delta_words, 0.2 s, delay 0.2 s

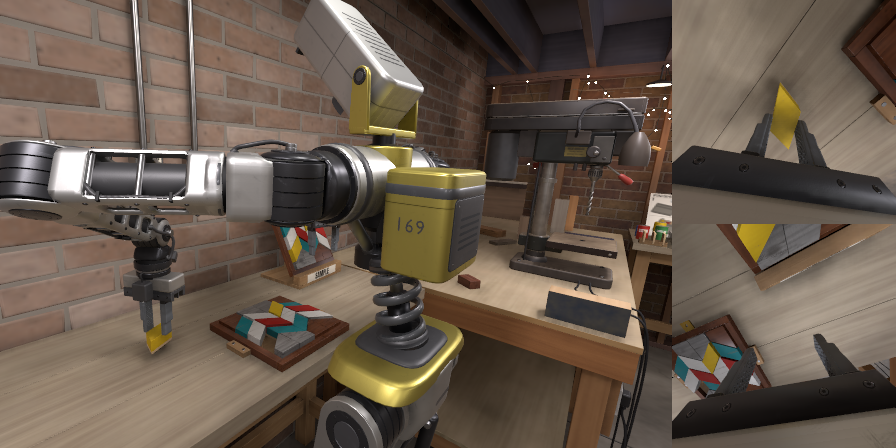R -26 288 1019, 0 100 0, 72 0 69, 80. L -367 382 685, 0 100 0, 98 0 -20, 33. Base. Camera 439, 1 20 98, 100 -4 0

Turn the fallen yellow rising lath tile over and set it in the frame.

R right 0 L right 48 up 34 away 4 ccw 3 close 5
